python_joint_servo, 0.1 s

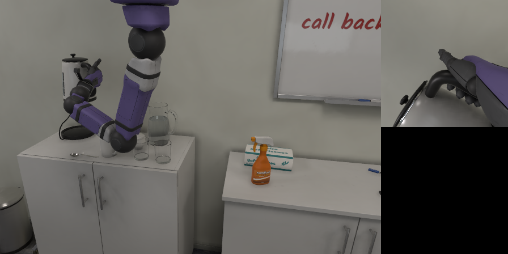R joints 107 13 110 61 -2 65, -388 -411 394, -66 -71 24, -72 69 8, 0, tips 65 96 79, 21 39 79, 5 32 71, -11 30 65, -27 33 62. Torso joints 308. Base. Camera 895 263 607, -93 -13 -35, -14 99 1
arm.servo_j([1.863, 0.229, 1.916, 1.064, -0.028, 1.142])
arm.gripper.move(0.000)
arm.move_thumb(0.065, 0.096, 0.079)
arm.move_index(0.021, 0.039, 0.079)
arm.move_middle(0.005, 0.032, 0.071)
arm.move_ring(-0.011, 0.030, 0.065)
arm.move_little(-0.027, 0.033, 0.062)
torso.move(0.308)
base.move(0.000, 0.000, 0.000)

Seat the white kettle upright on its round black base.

arm.servo_j([1.865, 0.237, 1.909, 1.063, -0.017, 1.164])
arm.move_index(0.022, 0.039, 0.073)
arm.move_middle(0.005, 0.033, 0.065)
arm.move_ring(-0.011, 0.030, 0.061)
arm.move_little(-0.027, 0.033, 0.061)
torso.move(0.282)
